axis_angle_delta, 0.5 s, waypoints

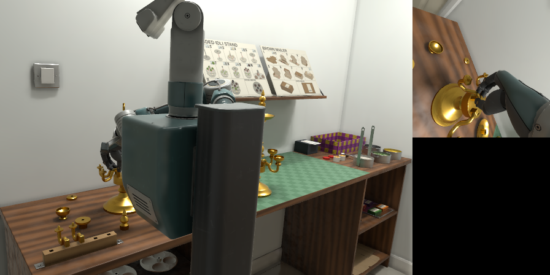R 567 -81 161, 17 -36 -92, 92 39 2, 7, tips 16 37 124, 24 58 124, 6 59 124, -10 43 56, -22 42 51. Base. Camera -524 414 534, 75 -63 -21, -63 -77 5

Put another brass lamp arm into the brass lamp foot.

position: 0.0 0.1 -0.1; rotation: 0.85 0.04 0.52 0.1; gripper: 0.1; thumb: -0.2 1.7 -0.7; index: -0.1 -0.7 -0.2; middle: 0.0 -0.9 -0.4; ring: 0.0 -0.1 0.0; little: 0.0 0.0 0.0
base: 0.0 0.0 0.0
